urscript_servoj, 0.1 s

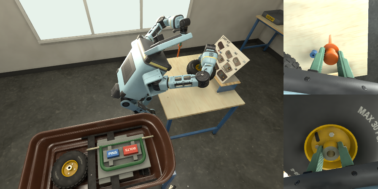R joints 139 26 -87 86 106 -101 17, 543 -116 289, -1 1 -100, -70 71 2, 32. L joints 150 40 -82 106 119 -108 47, 435 179 371, 0 0 -100, 42 91 0, 28. Torso joints 326. Base. Camera -221 -1058 1227, 14 62 -77, 98 -21 0
servoj([2.4332, 0.4521, -1.5205, 1.5005, 1.8434, -1.7562, 0.3023]) # right
rq_move(180) # right
servoj([2.6264, 0.6982, -1.4301, 1.8432, 2.0697, -1.8864, 0.8188]) # left
rq_move(189) # left
set_torso([0.326])
set_base([0.000, 0.000, 0.0000])

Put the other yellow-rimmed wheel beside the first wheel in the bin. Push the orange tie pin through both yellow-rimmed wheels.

servoj([2.4408, 0.4587, -1.5143, 1.5105, 1.8495, -1.7622, 0.3087]) # right
rq_move(254) # right
servoj([2.6302, 0.6976, -1.4283, 1.8499, 2.0736, -1.8860, 0.8267]) # left
rq_move(255) # left
set_base([-0.013, -0.007, -0.0287])
